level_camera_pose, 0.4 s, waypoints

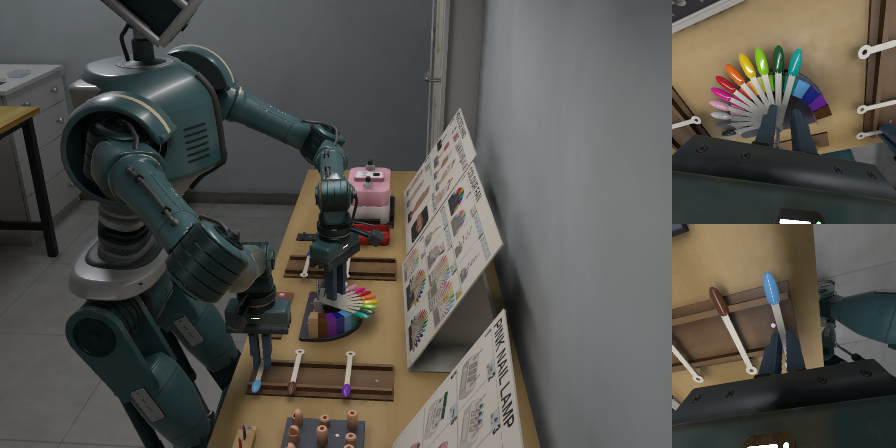R -145 755 1067, 1 100 -1, -100 1 8, 8. L -8 703 1232, 1 100 0, -56 1 -83, 20. Base. Camera 781, 0 41 91, 100 1 0
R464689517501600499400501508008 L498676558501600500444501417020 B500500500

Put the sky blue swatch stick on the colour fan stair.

R464688517501600499400501508000 L494666571501600500488501401020
